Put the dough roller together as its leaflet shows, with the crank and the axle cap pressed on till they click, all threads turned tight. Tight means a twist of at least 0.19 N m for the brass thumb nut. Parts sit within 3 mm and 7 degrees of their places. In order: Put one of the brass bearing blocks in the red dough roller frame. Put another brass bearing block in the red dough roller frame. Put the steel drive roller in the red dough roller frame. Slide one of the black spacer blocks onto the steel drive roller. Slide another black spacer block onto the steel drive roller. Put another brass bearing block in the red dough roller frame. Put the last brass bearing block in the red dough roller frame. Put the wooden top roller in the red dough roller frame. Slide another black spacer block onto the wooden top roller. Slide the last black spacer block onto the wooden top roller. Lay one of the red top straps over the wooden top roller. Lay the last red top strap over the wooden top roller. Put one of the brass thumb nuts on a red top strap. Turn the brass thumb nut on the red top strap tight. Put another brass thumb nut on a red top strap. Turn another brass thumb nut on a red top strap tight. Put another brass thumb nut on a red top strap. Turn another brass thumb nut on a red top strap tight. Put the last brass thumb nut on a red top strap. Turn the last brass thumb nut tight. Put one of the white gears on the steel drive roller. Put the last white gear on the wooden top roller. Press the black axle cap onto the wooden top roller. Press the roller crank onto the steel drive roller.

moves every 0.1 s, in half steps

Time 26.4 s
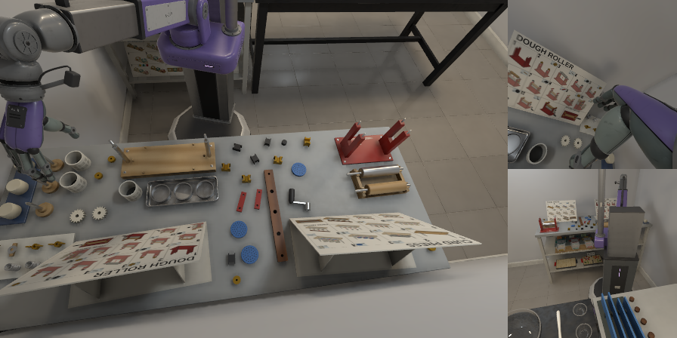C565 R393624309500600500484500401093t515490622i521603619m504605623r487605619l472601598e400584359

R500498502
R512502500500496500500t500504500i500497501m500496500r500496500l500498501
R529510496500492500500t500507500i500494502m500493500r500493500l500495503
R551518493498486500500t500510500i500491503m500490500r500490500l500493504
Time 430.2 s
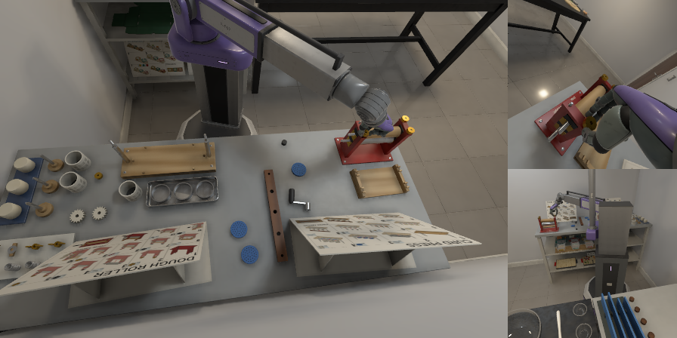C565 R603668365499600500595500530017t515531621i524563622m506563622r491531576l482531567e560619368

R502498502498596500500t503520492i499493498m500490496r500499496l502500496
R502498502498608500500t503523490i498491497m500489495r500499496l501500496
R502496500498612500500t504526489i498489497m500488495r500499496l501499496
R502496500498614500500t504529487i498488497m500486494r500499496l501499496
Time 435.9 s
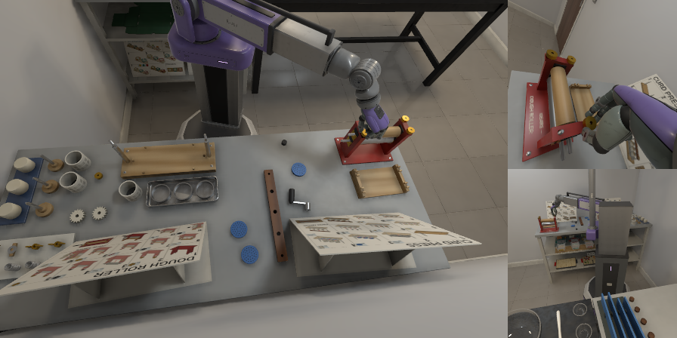C565 R603668364499600502579502439016t515531621i523562622m505561622r492529570l484530560e560619395

R500496498496616499500r500500496
R501496496496614501500
R499496496498614502500t503527488m501489495r500500497l500501499
R499496496498614502500
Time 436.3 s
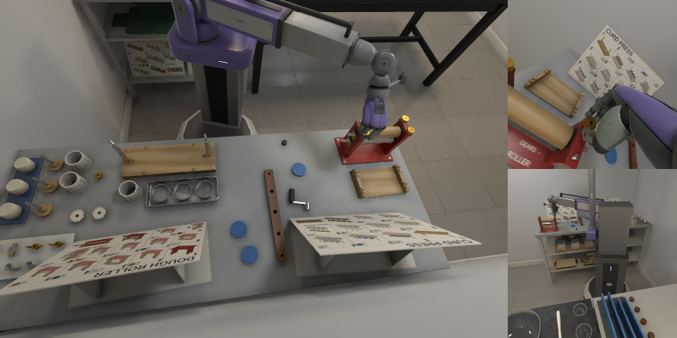C565 R603668364500600501509501400016t515531621i523562622m505561622r492528566l483531557e577619404

R499496496498616502500t502523490i498490497m501491496r500500497
R497496495498614502500t502521492i498491498m500492497
R497496495500606502500t503519493i499493498m500493497
R496496497500586502500t503518493m500494497
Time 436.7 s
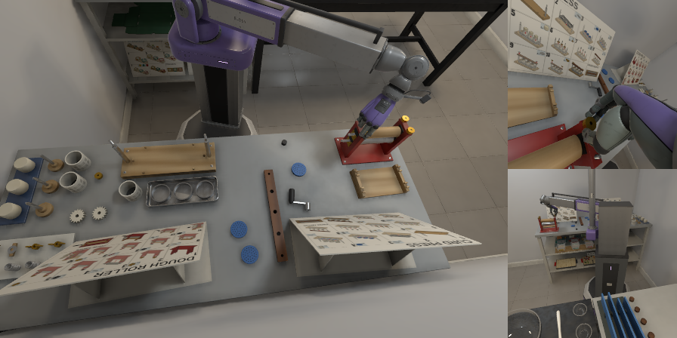C565 R603668364501600500434501424017t514530621i523562622m506562622r492528564l483531556e597618398

R496496497500556502500t504516494i499494498
R496496497500526502500t504519493i499493498m499492497
Rt506526489i498489497m499488495
Rt506528487i498487496m499487494
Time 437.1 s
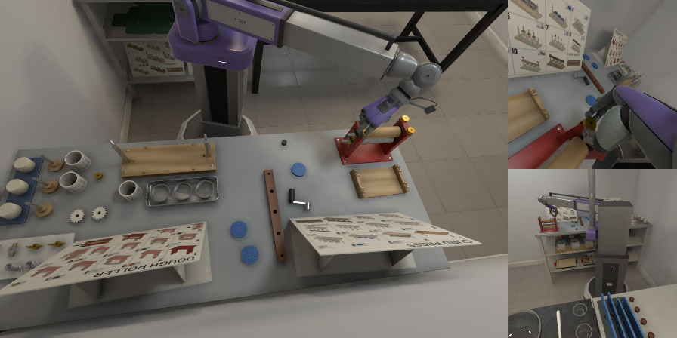C565 R603668364500600500413500451017t514531621i524562622m506562622r492528564l483531556e602619393

Rt506530486i498485496m499486494
Rt504523491i498489497m500489496
R496496497500494500500t501508498i499497499m501497499r500500499
R496496497500484500500t500499500i500501500m501501500r500500501
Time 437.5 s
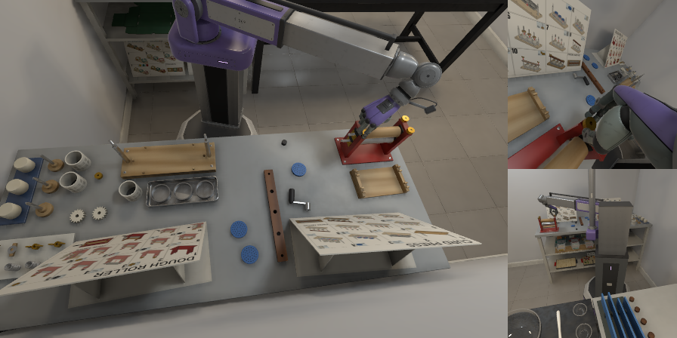C565 R603668364500600500414500449017t514530621i524561622m506562622r492528564l483531556e602619393

R496496497500466500500i500501500m500501500r499500500
R498498498500446500500i500501500m500501500r500500499
R498498498500418500500t500501499i500502500m500501499r500500499
R500498500500398498500t499499499i500504500m500504499r501500500
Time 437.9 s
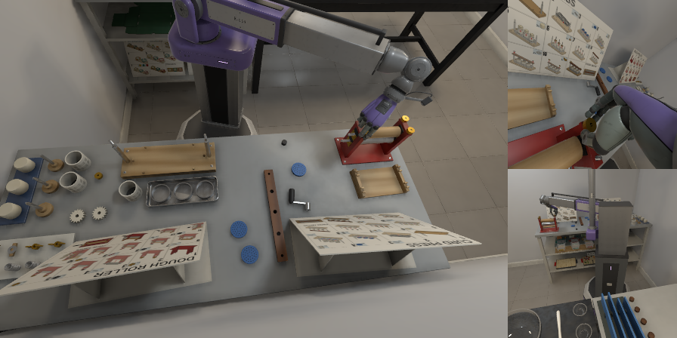C565 R603668363499600501439500421021t515527622i524563622m506563622r492528565l483531556e594619399

R498498502500386498500i500502500m500503500
R498498502498384498500
R498498502498386498500r499500500
R499498504498386498500
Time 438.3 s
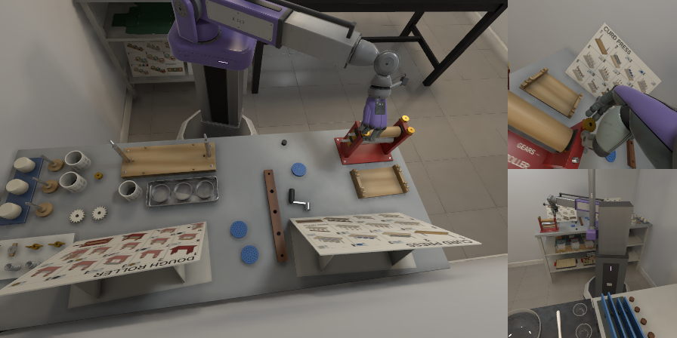C565 R603668364499600501516501401025t514526621i524565622m506567622r493528565l483531557e573619403

R499496504501386496500
R498496502501384496500
R498496502501386496500i500501500m500502500r500500503l499500504
R498498502500384498500t501500501i500503501m500502501l500500508
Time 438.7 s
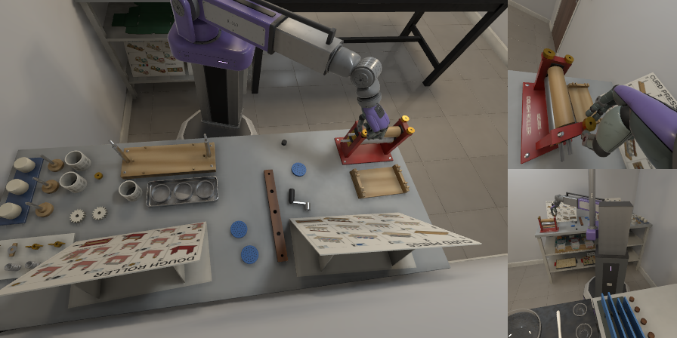C565 R603668364498600500583501445025t514526621i524565622m506567622r492528566l483531558e558619392

R498498502502386498500i500503501m500502501r500502508l500500510
R498496502505388497500l500500505
R498496502505404497500i500501500m500501500
R498496502502428498500i500501500r499501503l500501502
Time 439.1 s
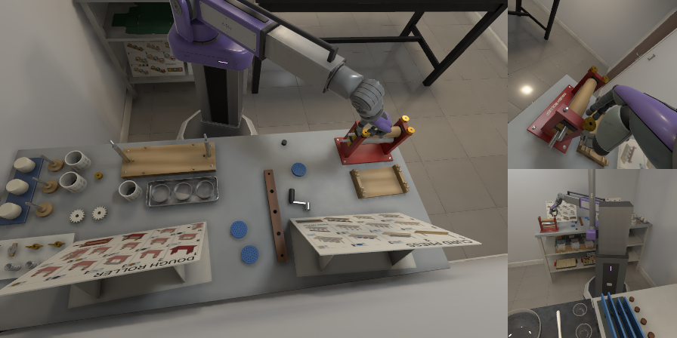C565 R603668365499600499599501511028t515526622i524568623m506569623r492530574l482531565e558619374

R496498501502460498500
R498498502r500501503l500501502
R498498502502498500500l500501502
Rl500500504
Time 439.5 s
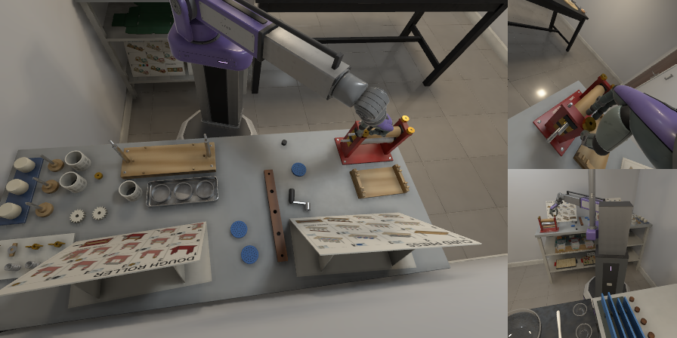C565 R603668365500600500594500535029t515526622i524569623m506569623r492531577l482532568e560619369

Rl500500503
R498498500500494500500t500503500i500495500m500497500
R498498500500482500500t500505500i500494500m500495500
R498498500500474500500
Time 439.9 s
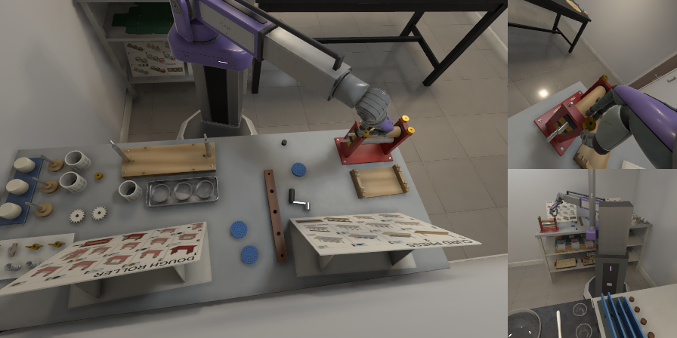C565 R603668365500600500592500540024t515528622i524565623m506567623r492531578l482532570e560619368

R498498502500472500500t501500500m501500500
R498498502500488500500t501509497i499494499m500497499r500500498l501500499
R498498500500516500500t502521492i498488497m499491496r500499496l501499497
R500498500500548500500t504531486i497483495m499485494l502499496
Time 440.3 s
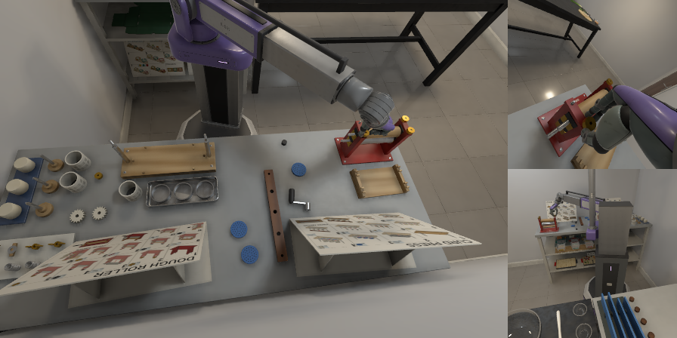C565 R603668364500600500589500546018t515530621i524562623m506563622r492531577l482532569e561619366

R500498500500574500500m500488495r500499496l502499496
R500498500500596500500t504530486i497482494m500488495r500499496l502500496
R500498500498606500500t504529487m500489495r500499496l501499496
R500498500498612500500t503527488i498484495m499491496r500499496l501499496
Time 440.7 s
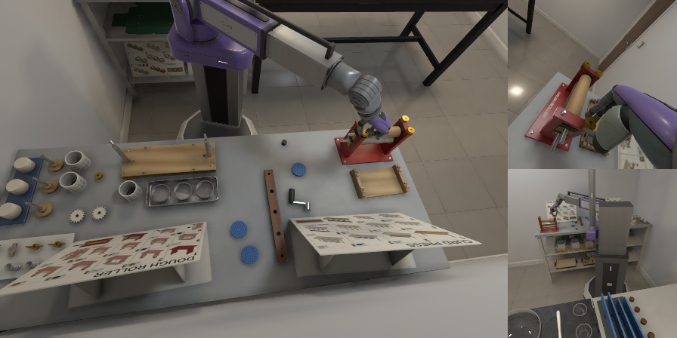C565 R603668364499600501599501485016t515531621i523562623m506561621r492530572l484531563e556619381

R500498498498614500500t503524490i498487496m499492497r500499496l500499496
R500498498498614500500t503520493i498489497m500494498r500499496
R500498498496614499500t503517495i498491498m500496499r500499496
R499498496496614501500t502515495i498492498m500497499r500499496l501501499
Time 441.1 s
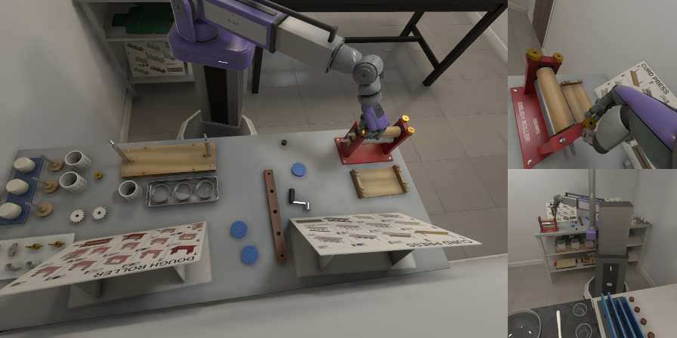C565 R603668364500600502557501418017t514530622i524562623m506562622r492528568l483530559e563619398

R499498496498614502500t502513496i498493498m500498499r500500496l501501499
R499498496498614502500t502510497i499495499m500499500l500501499
R496498497498614502500l500501499
R494498497498614502500t503512496r499500497
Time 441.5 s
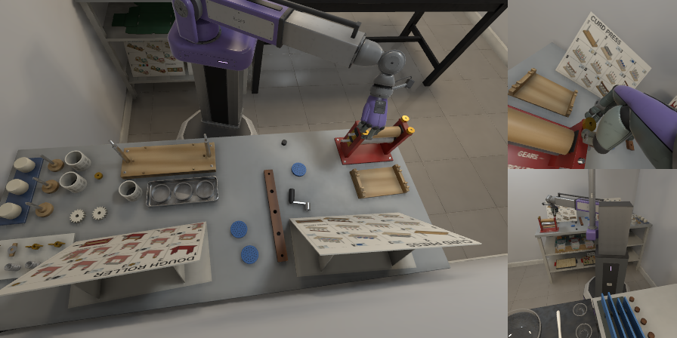C565 R603668364501600501478501402018t514529622i524561623m506562622r492528565l483531557e582619403

R496498497499614504500t504514496i499494499m500498499
R496498497501604504500t504513496
R496498497502584502500t504515496
R494496497500556502500
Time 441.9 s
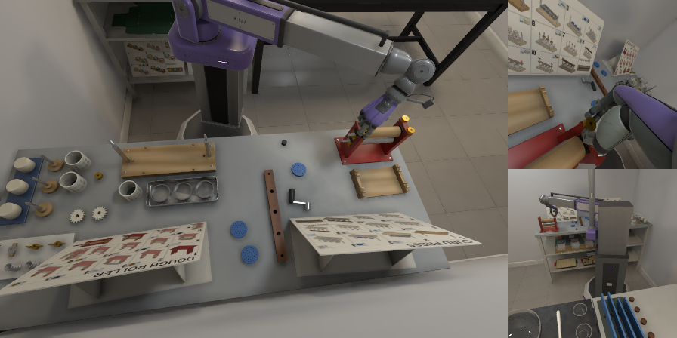C565 R603668364501600500419501441018t514529622i524561623m506562622r492528564l483531556e600618395

Rt504516495m500497499
R496498497502508502500t504515495
hold
Rt504513496m500498499
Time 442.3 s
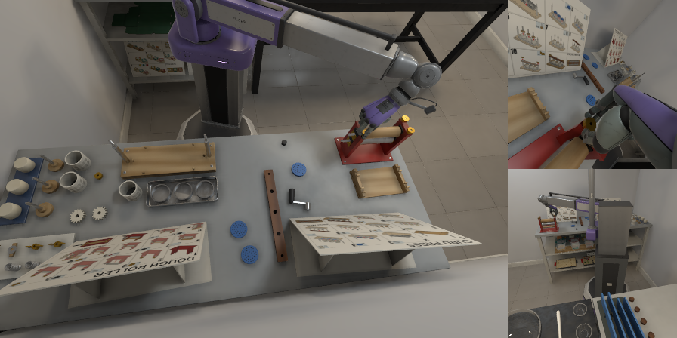C565 R603668364500600500413500451018t514529622i524561623m506562622r492528564l483531556e602619393

Rt503510497i499496499
R496496497500494500500t501503499i500499500m500499500r500500499
R496496497500484500500t500499500i500501500m500501500r501500500
R496498497500464500500r499500500
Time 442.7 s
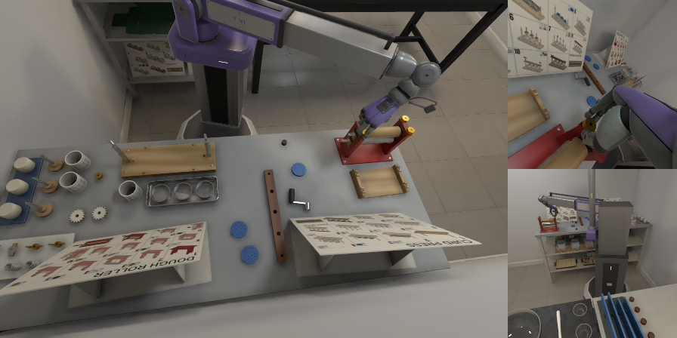C565 R602668364500600500416500446020t514527622i524561623m506563622r492528564l483531556e601618394

R498498500500444500500i500501500m500501500r499500500
R498498502500418500500t500500499i500502500m500501500
R500498502500398500500t500498499i500504500m500503500
R500498502500386500500t500497499i500506500m500505500r500500503l500499504
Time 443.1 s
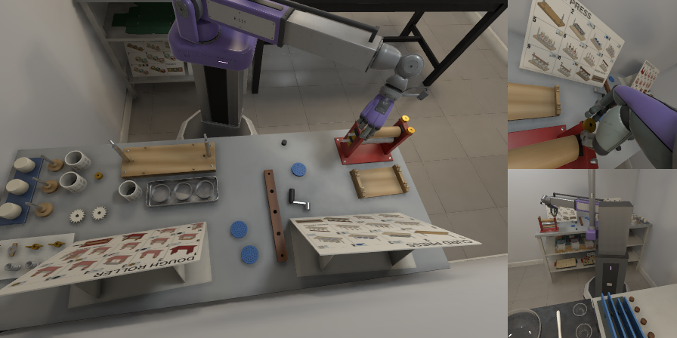C565 R603668363500600501455501411024t514525622i524564623m506565622r492528565l483531556e589618401

R498498502498384500500t500498500i500506500r500501506l499500505
R498498502498386498500t501500501m500503501l500500506
R499498504500384498500t501502501r500503506l501500506
R498498502500384498500r500502507l500501509
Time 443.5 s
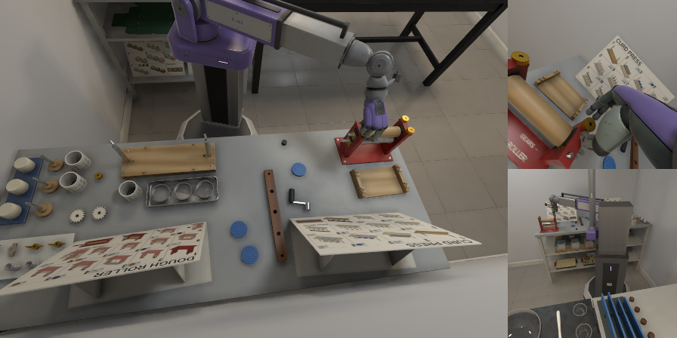C565 R603668364498600501536501407030t515524622i524569623m506569623r492530572l482531563e569619401

R498498502501386496500r500501506
R498498502501386496500r500501503
R498496502502384498500l500501502
R498496502502386498500
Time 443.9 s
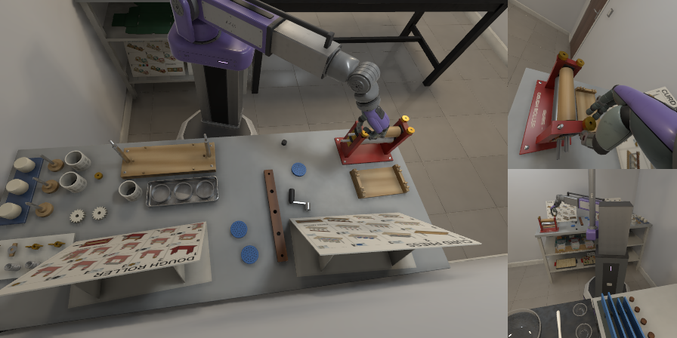C565 R603668364498600499593501462029t515525622i524570623m506569623r492532578l482532570e557619388

R498496502503388496500
R496498501503404496500
R498498502502426498500
R498498502502458498500
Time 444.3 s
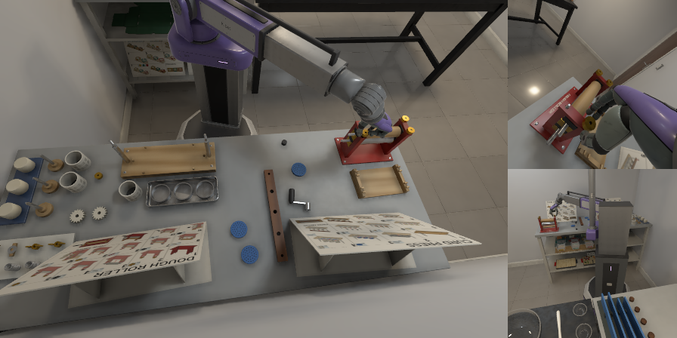C565 R603668364500600499596501528029t515526622i524570623m506569623r492532578l482532570e559619371

hold
hold
hold
R498498500502488500500t500503500i500498500m500498500
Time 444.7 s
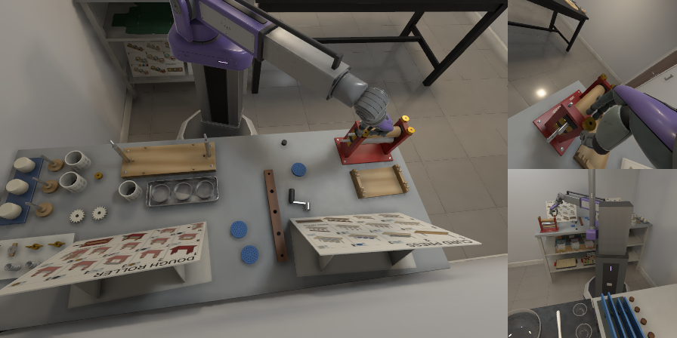C565 R603668365500600500594500535029t515526622i524570623m506569623r492532578l482532570e559619369

R498498502502476500500t500506500i500495500m500495500
R498498502500472500500t500506500i500495500m500495500
R498498502500476500500t500502499m500499500
R498498500500500500500t501509496i499497499m500497498r500499499l501500499
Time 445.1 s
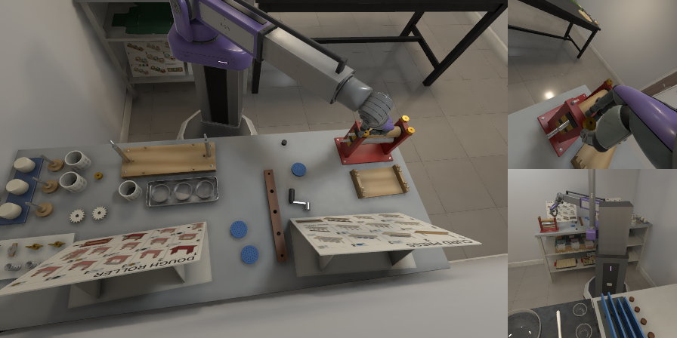C565 R603668365500600500586500551021t515528623i524565623m506565623r492532578l482532570e562619365

R500498500500532500500t502518493i499493498m500493497r500499496l501499497
R500498502500564500500t503527489i498489497m500489495l502499496
R500496502500586500500t504530487i498486496m500488495r500499496l502499496
R500496502500602500500t504531486i498485496m499487495r500499496l502500496
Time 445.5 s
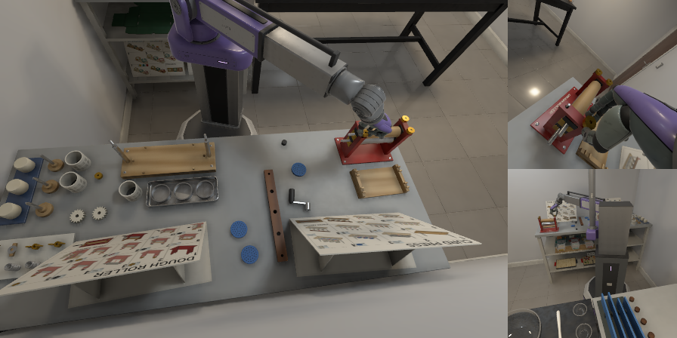C565 R603668364500600501599500514017t515531621i524563623m506562622r492531574l483531566e557619374

R502496500498610500500i498484495r500499496l501499496
R502496500498614500500t504530486i497485496r500499496l501499496
R502496500498616500500t504526488i497488496m500491496r500499496l500499496
R500496498498616500500t504522491i498491497m501493497r500499496
